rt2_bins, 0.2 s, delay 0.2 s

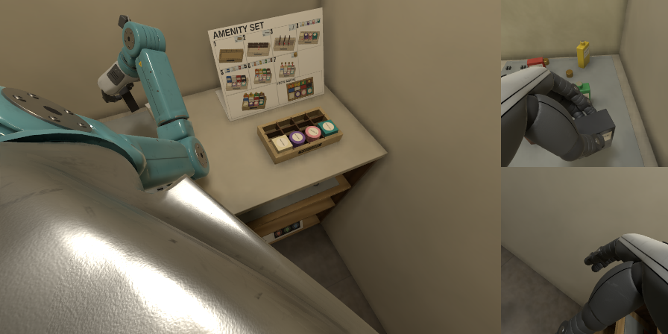R 138 -320 732, 0 0 -100, 88 -48 0, 96, tips 15 -12 123, 21 106 124, 4 106 125. L 244 674 1044, 20 55 -81, 98 -15 13, 22, tips 15 -26 124, 24 -62 125, 6 -64 125. Base. Head 40 58. Camera 86 44 1469, 40 34 -85, 65 -76 0

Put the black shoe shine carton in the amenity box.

0 128 128 128 128 128 128 0 128 128 128 128 128 128 128 128 128 154 105 127 127 127 101 236 128 128 128 128 128 128 128 128 128 128 128 128 128 128
